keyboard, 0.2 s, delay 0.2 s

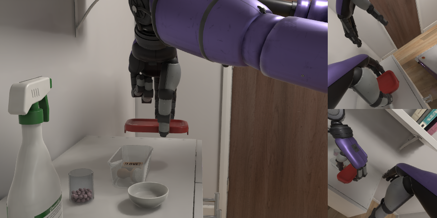R 99 33 1112, 0 100 0, -99 0 11, 168, tips 26 -18 216, 37 182 218, 7 183 219, -22 184 213, -49 181 180. L 2 195 910, -1 100 0, -1 0 -100, 92, tips 27 -22 218, 42 -140 219, 11 -140 219, -17 -75 98, -39 -74 89. Camera 312, 0 17 99, 100 -1 0

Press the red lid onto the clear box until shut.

L> a8 s12 i1 q11 j1 x15
